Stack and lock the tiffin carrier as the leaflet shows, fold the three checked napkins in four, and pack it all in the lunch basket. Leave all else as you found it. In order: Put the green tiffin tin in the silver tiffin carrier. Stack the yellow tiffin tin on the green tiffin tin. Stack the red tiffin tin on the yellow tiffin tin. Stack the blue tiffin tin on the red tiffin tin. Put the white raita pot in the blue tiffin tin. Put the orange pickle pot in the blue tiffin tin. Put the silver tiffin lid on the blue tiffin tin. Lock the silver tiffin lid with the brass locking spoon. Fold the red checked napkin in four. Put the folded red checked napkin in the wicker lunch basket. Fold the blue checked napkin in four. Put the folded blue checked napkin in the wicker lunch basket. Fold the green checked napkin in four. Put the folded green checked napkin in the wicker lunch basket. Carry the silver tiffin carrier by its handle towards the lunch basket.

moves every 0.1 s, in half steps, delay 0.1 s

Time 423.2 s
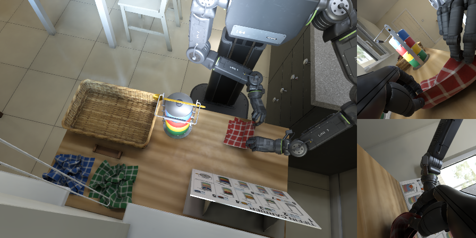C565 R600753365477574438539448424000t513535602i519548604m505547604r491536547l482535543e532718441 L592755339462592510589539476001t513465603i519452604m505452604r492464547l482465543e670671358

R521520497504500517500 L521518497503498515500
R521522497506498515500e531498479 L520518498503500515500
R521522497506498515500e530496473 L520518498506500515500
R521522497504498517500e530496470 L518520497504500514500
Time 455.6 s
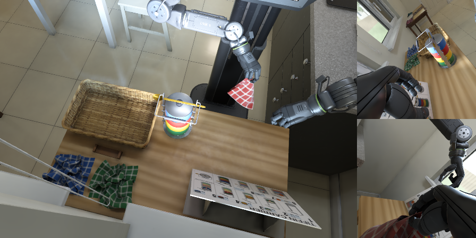C565 R581699390518594471550466421000t513535603i519547604m505547604r492536547l482535543e490664447 L594680336500600500599500512028t512481604i520440606m505440605r492466555l482467550e684625366

R496500502 B500481500
B500474500
B500468500
B500462500
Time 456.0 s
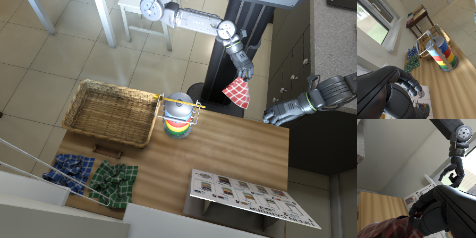C565 R573699391518594471550466421000t513535603i519547604m505547604r492536547l482535543e483664449 L585680338500600500599500512028t512481604i520440606m505440605r492466555l482467550e676625368

B499456500
B499451500
B500446500
B500442500
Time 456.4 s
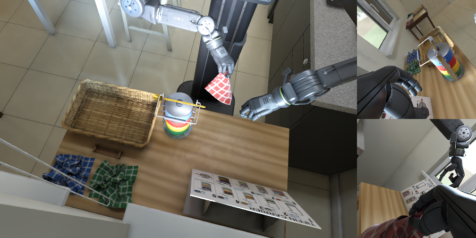C565 R553699396518594471550466421000t513535603i519547604m505547604r492536547l482535543e465664453 L566680343500600500599500512028t512481604i520440606m505440605r492466555l482467550e658625372

B500438499
B499435499
B499433500
B500432500
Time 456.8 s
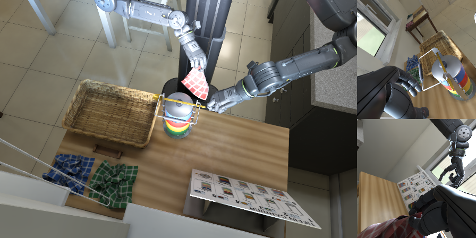C565 R526699402518594471550466421000t513535603i519547604m505547604r492536547l482535543e439664459 L538680349500600500599500512028t512481604i520440606m505440605r492466555l482467550e632625378

B500431500
B499431500
B499431500
B500433499
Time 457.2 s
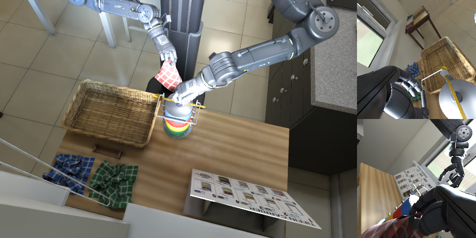C565 R497699409518594471550466421000t513535603i519547604m505547604r492536547l482535543e409664466 L509680356500600500599500512028t512481604i520440606m505440605r492466555l482467550e603625385

B500435499
B500438500
B499442500
B499446500
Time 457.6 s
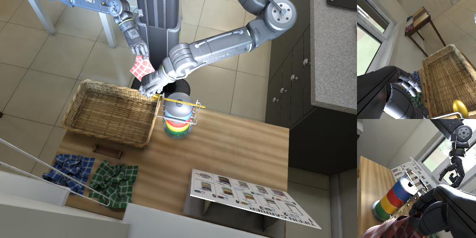C565 R469699415518594471550466421000t513535603i519547604m505547604r492536547l482535543e382664473 L481680362500600500599500512028t512481604i520440606m505440605r492466555l482467550e575625391

B500451500
B500456500
B500462500
B500468500
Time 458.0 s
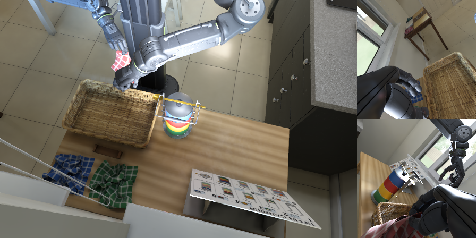C565 R449699420518594471550466421000t513535603i519547604m505547604r492536547l482535543e360664478 L461680367501600500599500512028t512481604i520440606m505440605r492466555l482467550e554625396

B500475499
B500482499
B500488500
hold
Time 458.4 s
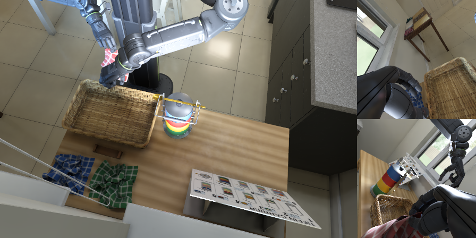C565 R439699423518594471550466420000t513535603i519547604m505547604r492536547l482535543e349664481 L451680369501600500599499512028t512481604i520440606m505440605r492466555l482467550e543625399

hold
hold
hold
hold
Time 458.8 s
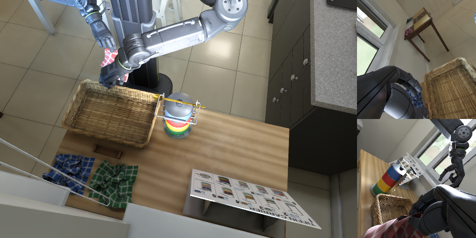C565 R439699423518594471550466420000t513535603i519547604m505547604r492536547l482535543e348664481 L451680369500600500599500512028t512481604i520440606m505440605r492466555l482467550e541625399

hold
hold
hold
hold
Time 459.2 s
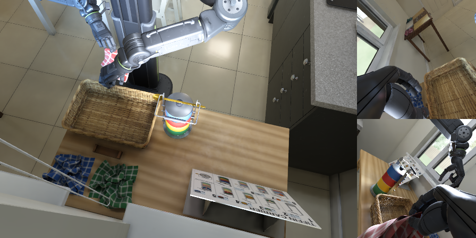C565 R438699423518594471550466420000t513535603i519547604m505547604r492536547l482535543e348664481 L451680369500600500599500512028t512481604i520440606m505440605r492466555l482467550e541625399

hold
hold
hold
hold
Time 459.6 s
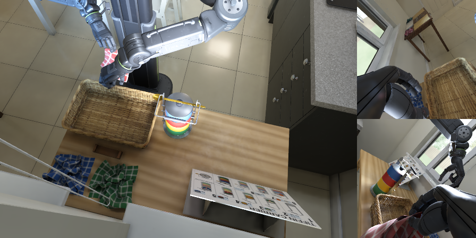C565 R439699423518594471550466420000t513535603i519547604m505547604r492536547l482535543e348664481 L451680369500600500599500512028t512481604i520440606m505440605r492466555l482467550e541625399

hold
hold
hold
hold
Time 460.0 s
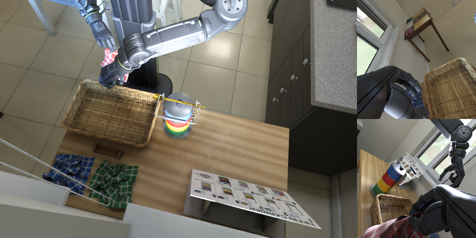C565 R439699423518594471550466420000t513535603i519547604m505547604r492536547l482535543e348664481 L451680369500600500599500512028t512481604i520440606m505440605r492466555l482467550e541625399

hold
hold
hold
hold
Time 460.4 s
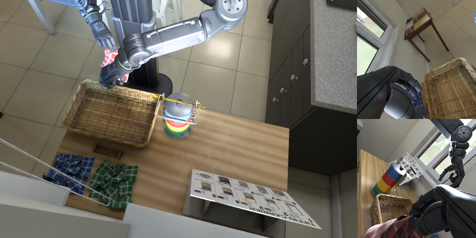C565 R439699423518594471550466420000t513535603i519547604m505547604r492536547l482535543e348664481 L451680369500600500599500512028t512481604i520440606m505440605r492466555l482467550e541625399

hold
hold
hold
hold
hold
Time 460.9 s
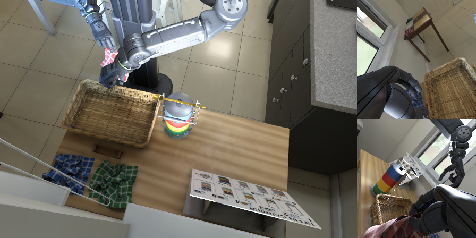C565 R439699423518594471550466420000t513535603i519547604m505547604r492536547l482535543e348664481 L451680369500600500599500512028t512481604i520440606m505440605r492466555l482467550e541625399

hold
hold
hold
hold
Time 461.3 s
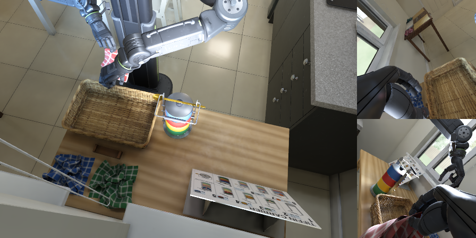C565 R439699423518594471550466420000t513535603i519547604m505547604r492536547l482535543e348664481 L451680369500600500599500512028t512481604i520440606m505440605r492466555l482467550e541625399

hold
hold
hold
hold
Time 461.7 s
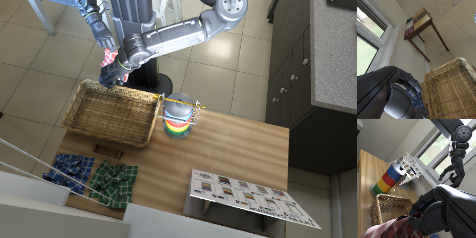C565 R439699423518594471550466420000t513535603i519547604m505547604r492536547l482535543e348664481 L451680369500600500599500512028t512481604i520440606m505440605r492466555l482467550e541625399

hold
hold
R496488499
R492476494
R485462487
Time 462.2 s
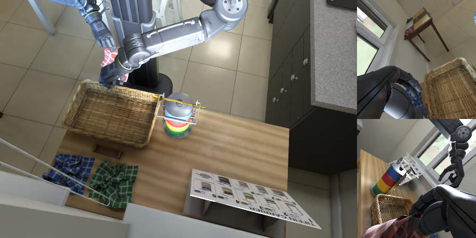C565 R438698422518594471550466420000t513535603i519547604m505547604r492536547l482535543e348664481 L451680369500600500599500512028t512481604i520440606m505440605r492466555l482467550e541625399

R480452480
R474446475
R470448470
R465458460
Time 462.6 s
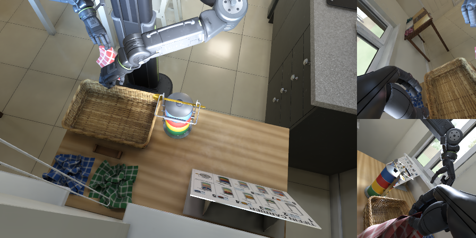C565 R435690419518594471550466420000t513535603i519547604m505547604r492536547l482535543e345662477 L451680369500600500599500512028t512481604i520440606m505440605r492466555l482467550e541625399

R460470451
R457480445
R454488443e463464461
R452494442
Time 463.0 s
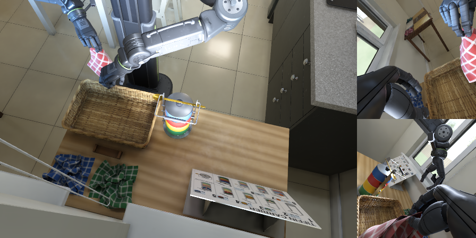C565 R428685410518594471550466420000t513535603i519547604m505547604r492536547l482535543e340658472 L451680369500600500599500512028t512481604i520440606m505440605r492466555l482467550e541625399

R452496442
R454496440
R455496441
R459500440
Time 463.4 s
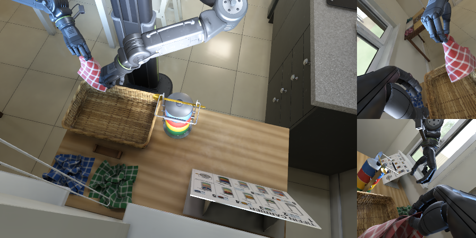C565 R420684399518594471550466420000t513535603i519547604m505547604r492536547l482535543e334652466 L451680369500600500599500512028t512481604i520440606m505440605r492466555l482467550e541625399

R465504439
R477512441
R488520443
R500526448
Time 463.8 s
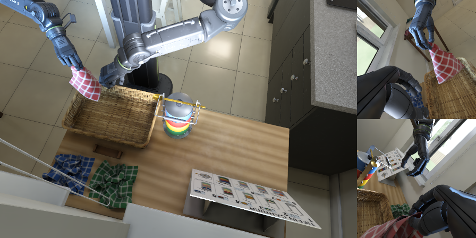C565 R414686388518594471550466420000t513535603i519547604m505547604r492536547l482535543e331648461 L451680369500600500599500512028t512481604i520440606m505440605r492466555l482467550e541625399

R507530454
R508536462
R506540474
R504544485
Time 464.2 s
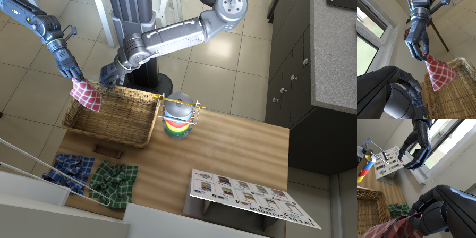C565 R415692380518594471550466420000t513535603i519547604m505547604r492536547l482535543e335650456 L451680369500600500599500512028t512481604i520440606m505440605r492466555l482467550e541625399

R504544495
R503540500
R500530500
R500518500
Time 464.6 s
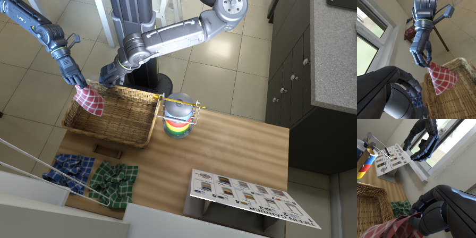C565 R416699378518594471550466420000t513535603i519547604m505547604r492536547l482535543e338653456 L451680369500600500599500512028t512481604i520440606m505440605r492466555l482467550e541625399

hold
hold
hold
hold
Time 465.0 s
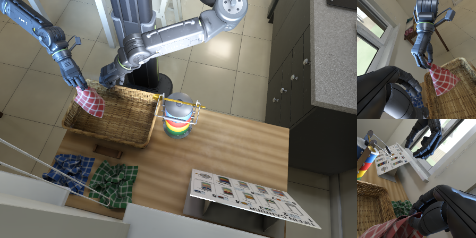C565 R416701378518594471550466420000t513535603i519547604m505547604r492536547l482535543e339654456 L451680369500600500599500512028t512481604i520440606m505440605r492466555l482467550e541625399

hold
hold
hold
hold
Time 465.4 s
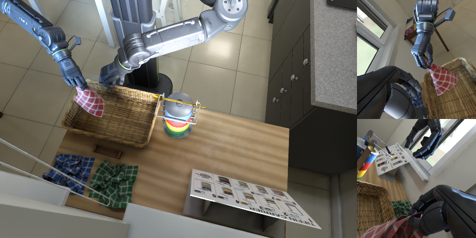C565 R416701378518594471550466420000t513535603i519547604m505547604r492536547l482535543e339654456 L451680369500600500599500512028t512481604i520440606m505440605r492466555l482467550e541625399

hold
hold
hold
hold
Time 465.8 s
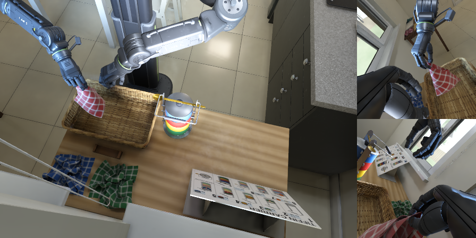C565 R416701378518594471550466420000t513535603i519547604m505547604r492536547l482535543e339654456 L451680369500600500599500512028t512481604i520440606m505440605r492466555l482467550e541625399

hold
hold
hold
hold
hold
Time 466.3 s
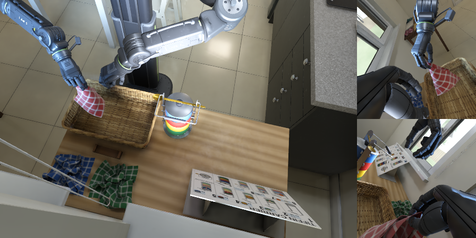C565 R416701378518594471550466420000t513535603i519547604m505547604r492536547l482535543e339654456 L451680369500600500599500512028t512481604i520440606m505440605r492466555l482467550e541625399

hold
hold
R494498508
R484496513
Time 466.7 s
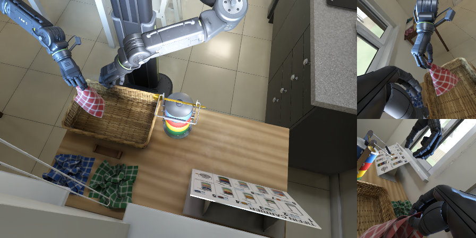C565 R416701378518594471550466420000t513535603i519547604m505547604r492536547l482535543e339654456 L451680369500600500599500512028t512481604i520440606m505440605r492466555l482467550e541625399

R471496522e474480515
R464498527
R465506523
R471518515
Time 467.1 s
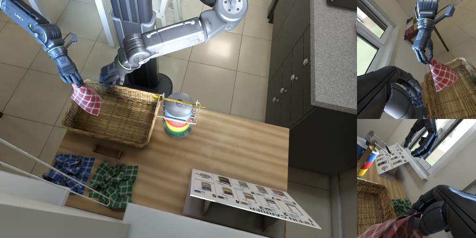C565 R411700381518594471550466420000t513535603i519547604m505547604r492536547l482535543e335652459 L451680369500600500599500512028t512481604i520440606m505440605r492466555l482467550e541625399

R486528504
R497534495
R508534488
R509534486
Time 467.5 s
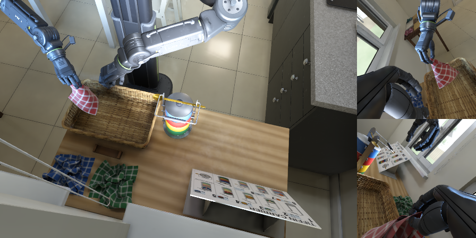C565 R409705381518594471550466420000t513535603i519547604m505547604r492536547l482535543e335652461 L451680369500600500599500512028t512481604i520440606m505440605r492466555l482467550e541625399

R509534486
R509534486
R510534485
R510534485
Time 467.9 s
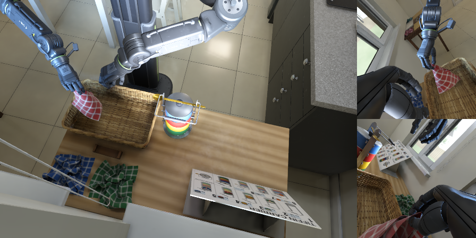C565 R410712378518594471550466420000t513535603i519547604m505547604r492536547l482535543e338655459 L451680369500600500599500512028t512481604i520440606m505440605r492466555l482467550e541625399

R512534486
R510534488
R509528489
R506520492
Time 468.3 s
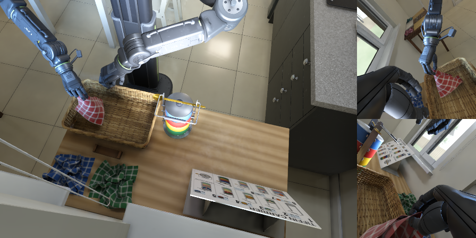C565 R412718376518594471550466420000t513535603i519547604m505547604r492536547l482535543e343658457 L451680369500600500599500512028t512481604i520440606m505440605r492466555l482467550e541625399

R504512495
hold
hold
hold
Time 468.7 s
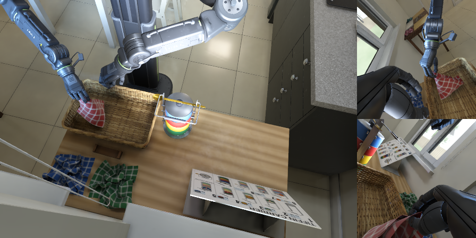C565 R413720375518594471550466420000t513535603i519547604m505547604r492536547l482535543e345660456 L451680369500600500599500512028t512481604i520440606m505440605r492466555l482467550e541625399

hold
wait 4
R502504501
R503510500
R505520497
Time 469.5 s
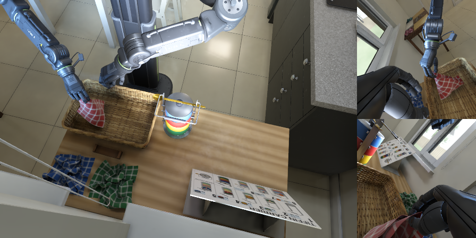C565 R413721374518594471550466420000t513535603i519547604m505547604r492536547l482535543e345660456 L451680369500600500599500512028t512481604i520440606m505440605r492466555l482467550e541625399

R508526496
R510530495
R508530496
R504530501
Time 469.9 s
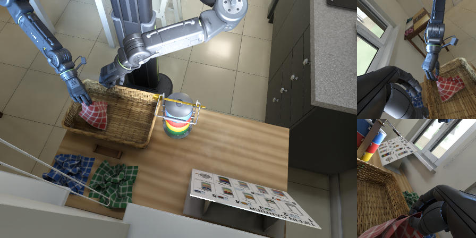C565 R414725373518594471550466420000t513535603i519547604m505547604r492536547l482535543e348662456 L451680369500600500599500512028t512481604i520440606m505440605r492466555l482467550e541625399

R501532508
R498532514
R496530517
R493528518
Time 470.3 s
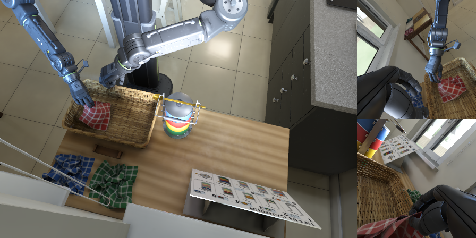C565 R415731374518594471550466421000t513535603i519547604m505547604r492536547l482535543e352664456 L451680369500600500599500512028t512481604i520440606m505440605r492466555l482467550e541625399

R492528519
R493528520
R492528522
R490528521
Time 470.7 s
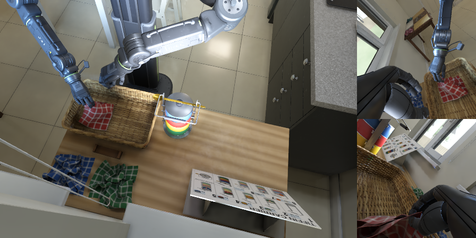C565 R413737378518594471550466420000t513535603i519547604m505547604r492536547l482535543e354666460 L451680369500600500599500512028t512481604i520440606m505440605r492466555l482467550e541625399

R490528521
R491522516
R496518515
R498510509
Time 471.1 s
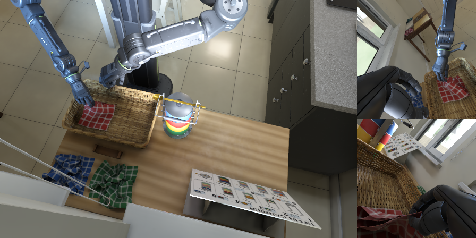C565 R412741380518594471550466420000t513535603i519547604m505547604r492536547l482535543e356668462 L451680369500600500599500512028t512481604i520440606m505440605r492466555l482467550e541625399

hold
hold
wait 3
R498504506500500503500
R495510509502502507500
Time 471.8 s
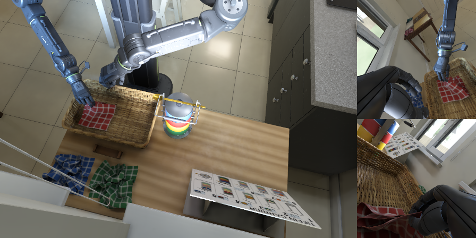C565 R412742381518594471550466420000t513535603i519547604m505547604r492536547l482535543e356668463 L451680369500600500599500512028t512481604i520440606m505440605r492466555l482467550e541625399

R494518513502506510500
R494522516502508513500
R493526518504510514500
R493528520504510517500
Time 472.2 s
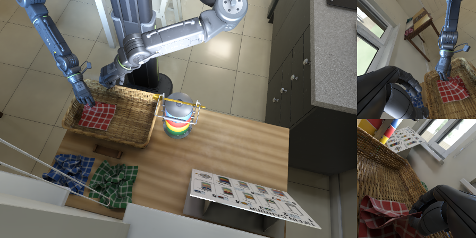C565 R411745383512595472549470418000t513535603i519547604m505547604r492536547l482535543e358669465 L451680369500600500599500512028t512481604i520440606m505440605r492466555l482467550e541625399

R493528518504510517500
R492528519504510517500
R492526519504510514500
R490526518502508513500
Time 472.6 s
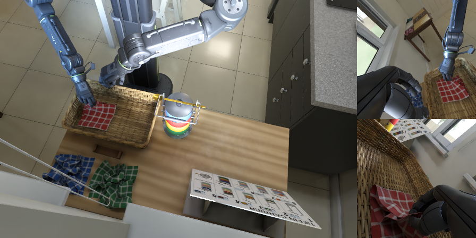C565 R409751386500597475546478414000t513535603i519547604m505547604r492536547l482535543e365672470 L451680369500600500599500512028t512481604i520440606m505440605r492466555l482467550e541625399

R490524518504508511500
R490524518504506511500
R490524518504506511500
R490524518504506511500
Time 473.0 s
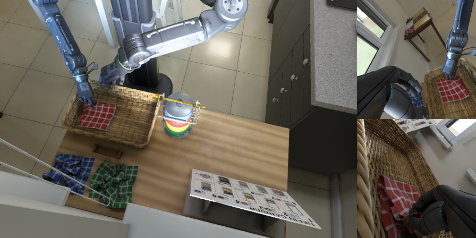C565 R407755389493597477545482412000t513535603i519547604m505547604r492536547l482535543e368673472 L451680369500600500599500512028t512481604i520440606m505440605r492466555l482467550e541625399

R491522516502506510500
R494516513502504507500
R495508509
R498504506500502503500
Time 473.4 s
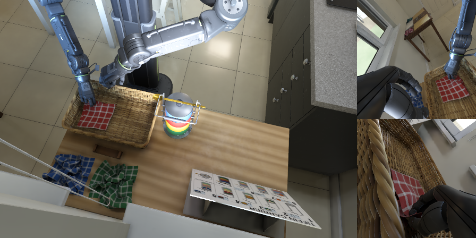C565 R406758391488597478543486411000t513535603i519547604m505547604r492536547l482535543e372675474 L451680369500600500599500512028t512481604i520440606m505440605r492466555l482467550e541625399

hold
hold
Rt500505498
R499498502
R499498502502500501500
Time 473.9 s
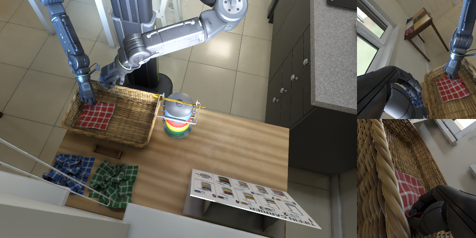C565 R405759391487597479542486410000t513535603i519547604m505547604r492536547l482535543e373675475 L451680369500600500599500512028t512481604i520440606m505440605r492466555l482467550e541625399

R497500503503500503500
R499500504505500504500t500502500i500498500m500499500r500500501l500500501e486496486
R499500504506500505500t500496501i500502501m500503501r500499503l500499502e486496486
R498500506506500505500t500490502i501507501m500507501r500499505l501498506
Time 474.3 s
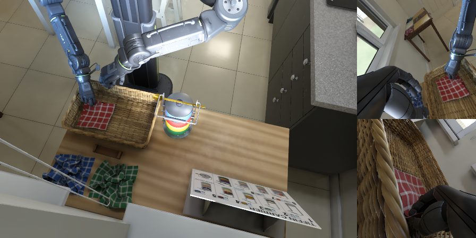C565 R405759392485597480542488410000t513535603i519547605m505547604r492536548l482535543e372675474 L451680369500600500599500512028t512481604i520440606m505440605r492466555l482467550e541625399

R498500506507500504500t500492501i501504500m500504501l500499504
R499500507509500505500t500490501i500508500m500508501
R500500506508500506500t500497500i500502500m500502500r500500502l500500501
R500500506508500506500t500493500i500507500m500506500l500500501
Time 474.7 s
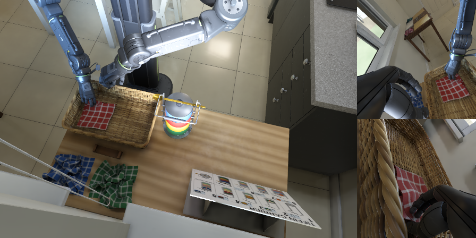C565 R405759393481597486543495410018t513524604i520555605m505555605r492535553l482534548e370674472 L451680369500600500599500512028t512481604i520440606m505440605r492466555l482467550e541625399

R499500504506500505500t500498500i500502500m500502500
R499500504506500505500t500493500i500507500m500507500r500500502l500500501
R499498504r500499502l501499501
R500492503t500495500l501499501
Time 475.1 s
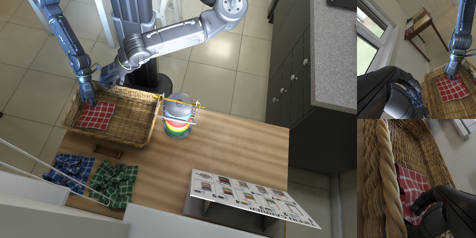C565 R405759393478597489543499410030t513518604i520561605m505561605r492534555l482533549e370674470 L451680369500600500599500512028t512481604i520440606m505440605r492466555l482467550e541625399

R500486503m500502500
R502476504
R500470506
R500464503
